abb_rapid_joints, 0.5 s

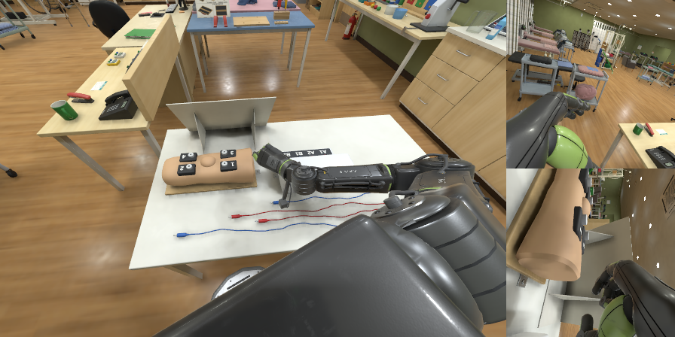R joints 17 68 -55 128 -24 -51 34, 455 -287 137, 66 -46 -59, 68 71 21, 18, tips 17 24 106, 17 70 108, 6 43 74, -10 40 66, -21 39 60. L joints 23 105 20 126 66 -82 123, 421 409 588, 82 -18 -54, -31 -94 -16, 96, tips 15 12 123, 21 -106 124, 4 -106 125, -13 -107 122, -28 -104 102. Torso joints 468. Base. Head -27 53. Camera 87 -33 648, 54 -27 -80, -45 -89 0
T_ROB_R: MoveAbsJ [16.9,67.6,-55.2,127.9,-24.4,-51.4,33.7], vmax, fine, tool0;
T_ROB_R: g_MoveTo 17.7;
T_ROB_R: Set_thumb [17.0,23.9,106.3];
T_ROB_R: Set_index [16.9,69.9,107.6];
T_ROB_R: Set_middle [5.9,43.3,74.1];
T_ROB_R: Set_ring [-9.9,40.4,66.3];
T_ROB_R: Set_little [-21.0,38.8,59.8];
T_ROB_L: MoveAbsJ [22.6,105.2,20.5,126.2,65.7,-81.8,122.8], vmax, fine, tool0;
T_ROB_L: g_MoveTo 96.0;
T_ROB_L: Set_thumb [15.0,12.0,123.1];
T_ROB_L: Set_index [21.1,-105.6,124.2];
T_ROB_L: Set_middle [4.0,-106.2,125.3];
T_ROB_L: Set_ring [-12.6,-106.9,121.5];
T_ROB_L: Set_little [-28.2,-104.4,102.2];
Set_torso [467.7];
Set_base [0.0,0.0,0.0];
Set_head [-27.0,53.0];

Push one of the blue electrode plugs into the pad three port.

T_ROB_R: MoveAbsJ [11.8,49.8,-51.2,130.0,-20.4,-87.3,45.4], vmax, fine, tool0;
T_ROB_R: g_MoveTo 18.2;
T_ROB_R: Set_thumb [17.0,23.8,106.3];
T_ROB_R: Set_index [16.7,69.9,107.6];
T_ROB_R: Set_middle [5.9,43.2,74.8];
T_ROB_R: Set_ring [-9.3,40.4,66.2];
T_ROB_R: Set_little [-20.7,38.8,59.9];
T_ROB_L: MoveAbsJ [22.6,105.0,20.4,126.3,65.6,-81.8,122.8], vmax, fine, tool0;
Set_base [-0.1,0.0,0.0];
